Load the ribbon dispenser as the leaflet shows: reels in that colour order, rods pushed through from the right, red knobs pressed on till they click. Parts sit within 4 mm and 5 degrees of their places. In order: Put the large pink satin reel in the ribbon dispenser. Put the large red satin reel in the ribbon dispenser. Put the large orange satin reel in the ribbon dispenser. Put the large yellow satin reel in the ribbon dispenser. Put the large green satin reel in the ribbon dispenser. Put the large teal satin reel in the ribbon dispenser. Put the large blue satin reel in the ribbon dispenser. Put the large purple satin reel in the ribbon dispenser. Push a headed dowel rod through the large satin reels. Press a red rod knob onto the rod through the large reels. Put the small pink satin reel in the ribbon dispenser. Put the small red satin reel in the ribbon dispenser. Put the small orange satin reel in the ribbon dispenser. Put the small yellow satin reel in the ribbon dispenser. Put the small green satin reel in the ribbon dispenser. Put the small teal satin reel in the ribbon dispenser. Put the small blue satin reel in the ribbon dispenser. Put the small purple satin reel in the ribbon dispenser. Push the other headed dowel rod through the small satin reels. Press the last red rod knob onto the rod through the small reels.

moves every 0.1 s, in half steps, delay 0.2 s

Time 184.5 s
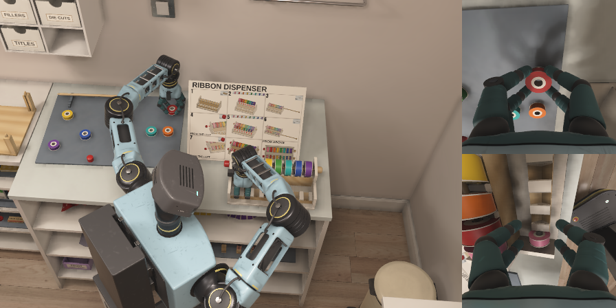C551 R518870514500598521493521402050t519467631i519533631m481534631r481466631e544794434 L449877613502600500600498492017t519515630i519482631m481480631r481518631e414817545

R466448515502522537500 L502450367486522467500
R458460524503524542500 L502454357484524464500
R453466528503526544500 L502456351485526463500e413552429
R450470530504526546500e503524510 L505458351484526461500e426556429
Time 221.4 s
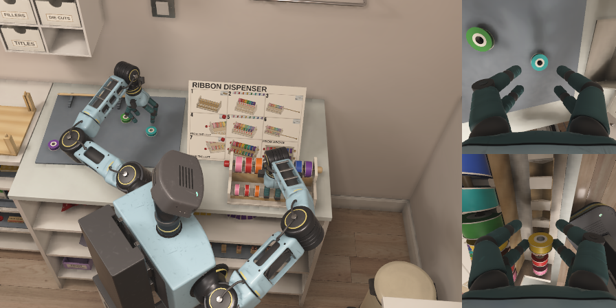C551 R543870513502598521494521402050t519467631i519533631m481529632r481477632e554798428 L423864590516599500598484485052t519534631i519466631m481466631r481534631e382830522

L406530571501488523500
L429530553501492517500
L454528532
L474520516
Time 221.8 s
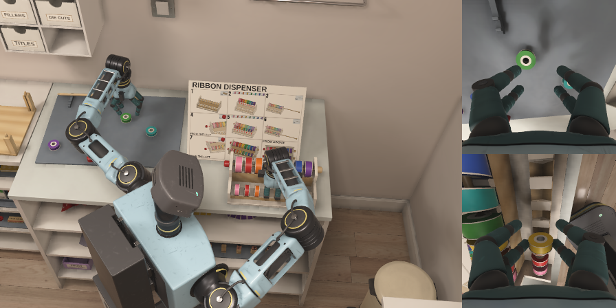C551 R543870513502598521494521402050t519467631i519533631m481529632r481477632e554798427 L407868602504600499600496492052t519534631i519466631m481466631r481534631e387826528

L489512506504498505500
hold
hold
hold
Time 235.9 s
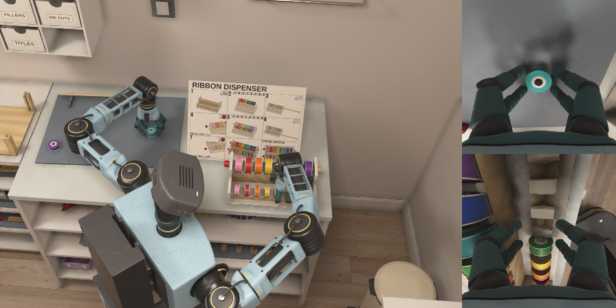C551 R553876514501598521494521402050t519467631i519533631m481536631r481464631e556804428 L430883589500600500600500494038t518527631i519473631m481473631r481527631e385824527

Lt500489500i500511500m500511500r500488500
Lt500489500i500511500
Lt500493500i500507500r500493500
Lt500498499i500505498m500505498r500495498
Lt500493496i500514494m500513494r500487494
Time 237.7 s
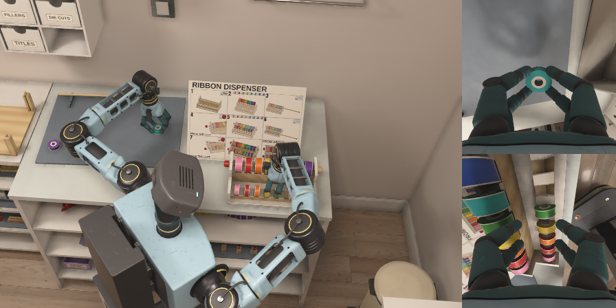C551 R542863515488597523481520404050t519467631i519533631m481535631r481466631e556800426 L440868578515599494597484484019t519517629i519482630m481481630r481518630e383825524

R379466529504526546500 L589446404482528456500
R379466529505526545500 L589446404482528456500
R379466529505526545500 L589446404482530456500e504518502
R379468529505526545500 L589448404482530456500e507518505
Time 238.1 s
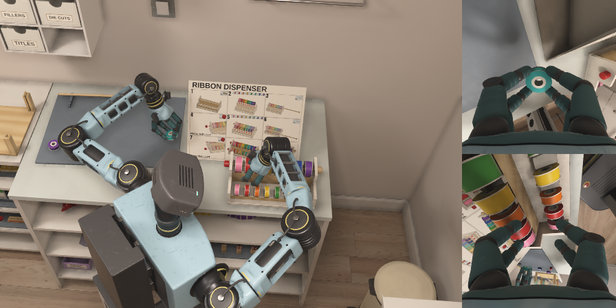C551 R523857520469591527464515408050t519467631i519533631m481535631r481466631e553801430 L454860564535592483588462472019t519517629i519482630m481481630r481518630e381827522

R383470528504524543500 L589448404483530454500
R391470524503522542500 L589450404483528457500
R411476521504518533500 L588454408484524461500
R435480515503514526500 L585462415486520467500
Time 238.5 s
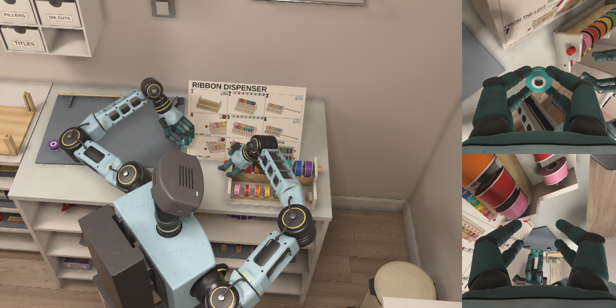C551 R504852525454582534449507414050t519467631i519533631m481535631r481466631e551802432 L469852550551580469572440463019t519517629i519482630m481481630r481518630e382830522

R459488507503510516500 L580474427491514476500
L570484437495508484500
L556492452
L541496464
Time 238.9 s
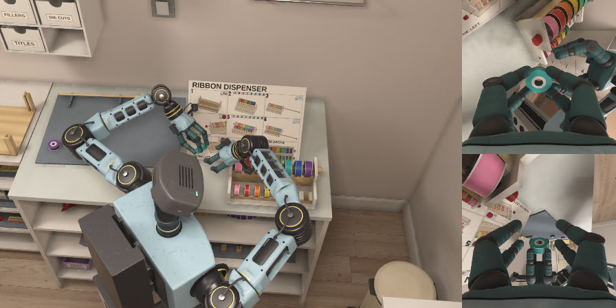C551 R494849528446575538442500418050t519467631i519533631m481535631r481466631e549804435 L482846537559569459557428461019t519517629i519482630m481481630r481518630e384829525

L524498478
L513498487499500498500
L505498493
Lt499490497i501519492m501519492r501481492
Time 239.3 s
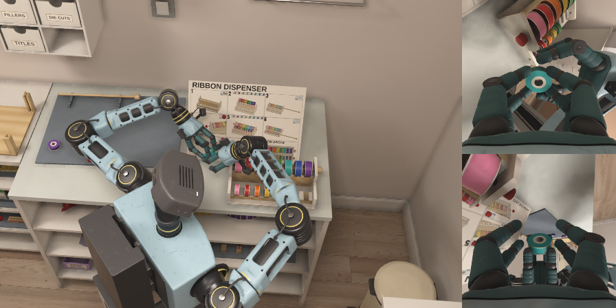C551 R493849528446574539442500419050t519467631i519533631m481535631r481466631e549804434 L488846532560567457555426461019t519517629i519482630m481481630r481518630e386827527

hold
hold
Rm500488500r500512500
hold
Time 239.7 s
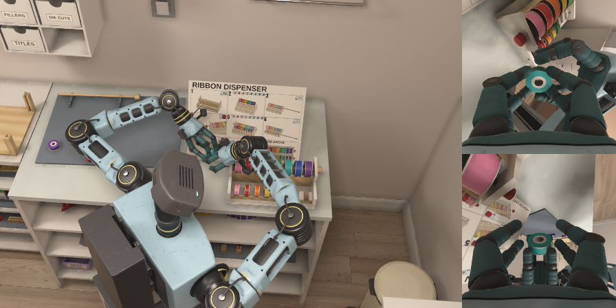C551 R493849528446574539442500419050t519467631i519533631m481535631r481466631e549804434 L489846532560567457555426461019t519517630i519482630m481481630r481518630e386827528

Rr500510500
Rm500492499
Rm500488498r500508499
Rr500511498
Rr500514497
Rr500515496
Rr500516496
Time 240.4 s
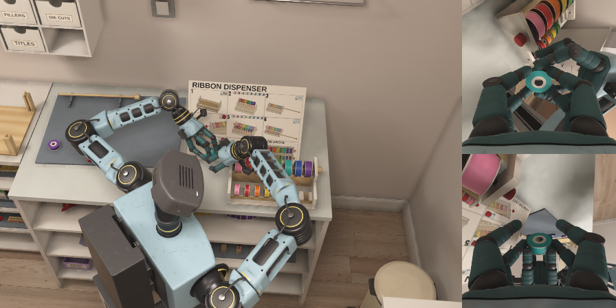C551 R493849528446574539442500419050t519467631i519533631m481527632r481475632e549804434 L489846532560567457555426461019t519518630i519482630m481481630r481518630e386827528

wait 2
Lt500495499i500510497m500510497r500490497
Lt501500500i500499500m500501500r500501500
Lt500502500i500498500m500498500r500502500
Lt500504500i500496500m500496500r500504500
Lt499507500i500494500m500494500r500506500
Lt499508500i500493500m500493500r500507500
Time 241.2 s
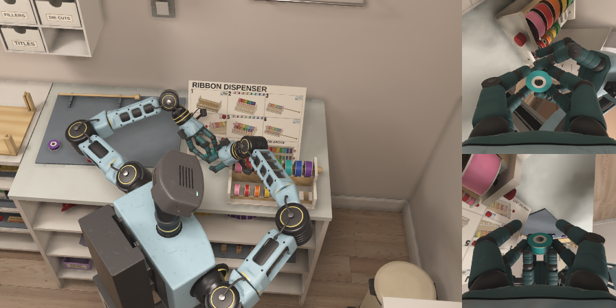C551 R494849528446574539442500419050t519467631i519533631m481528632r481475632e549804434 L489846532560567457555426461023t519519630i519480630m481479630r481520630e386827528

Lt500506501
Lt500502501i500498501m500498501
L496494501r500501501
L488486504
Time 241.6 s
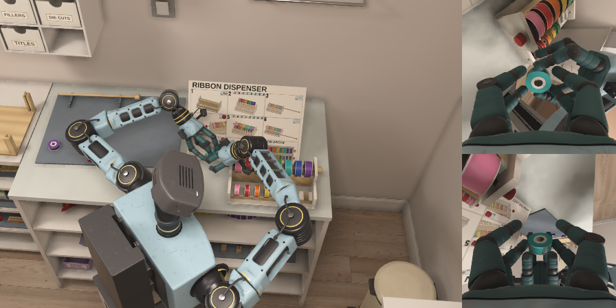C551 R493849528446574539442500419050t519467631i519533631m481528632r481476632e549804434 L489846532560567457555426461038t518527631i519473630m481473630r481527630e386827528

R505500496500498497500 L473476514e499512496
R512500493e500494497 L455466524501498502500
R532502489500494490500 L433468534502496506500
R560502482499488480500 L410478542504492512500
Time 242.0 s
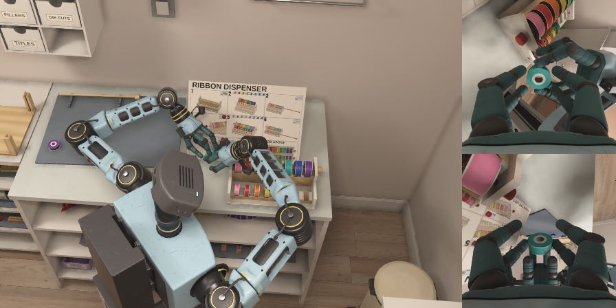C551 R494849528446575539442500418050t519467631i519533631m481528632r481476632e549804434 L486844533560567457555426461037t518527631i519473631m481473631r481527631e386827527

R589504474499482470500 L391496547505490519500
R612506466497478461500 L376514550507486525500e468522454
R626508462496474457500 L367526552510484528500e471524452
R635510460496474454500 L363532550510482528500
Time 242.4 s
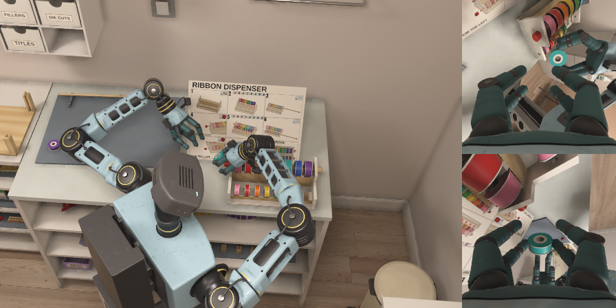C551 R503850526452580535448506415050t519467631i519533631m481528632r481476632e551802433 L473841540558571461561430462037t518527631i519473631m481473631r481527631e383830523

R638510460496472454500 L361534551510482531500e470504450
R639510459495472453500 L360534550510482531500e467476450
R639510459495472453500 L360534550510482531500e463452445
R639510459495474453500 L358534551510482531500e463432442
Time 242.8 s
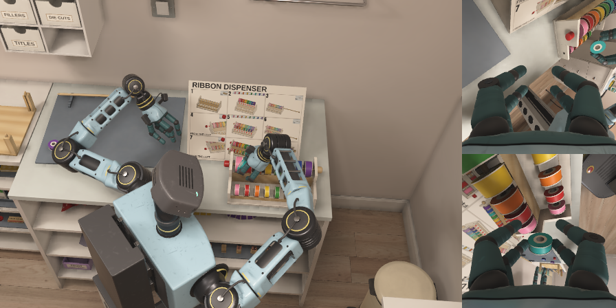C551 R522852521465589529461514409050t519467631i519533631m481528632r481476632e554799429 L454845548552580469571439465037t518527631i519473631m481473631r481527631e378834514

R636512458495474453500 L358534551511482532500e472434453
R631518461496474454500 L358534551511482532500e478432461
R613530467496478460500 L360534553512482531500e485440466
R588546475498482468500 L360534553512482531500e491450476
